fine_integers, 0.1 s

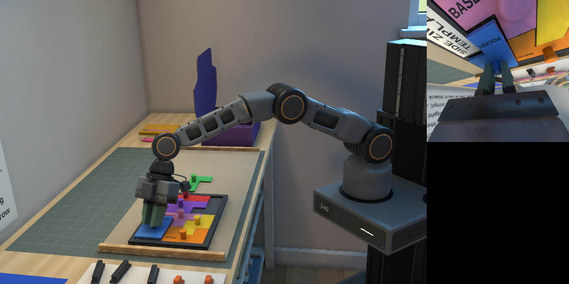R 727 -74 873, 39 23 -89, -52 85 0, 16. Base. Camera 1067 900 1451, -45 -82 -35, -87 49 -6
72737,-7448,87302,-7238,25851,1697,1599,0,0,0

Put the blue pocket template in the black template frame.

72740,-7445,86794,-7235,25853,1699,0,4,0,-1
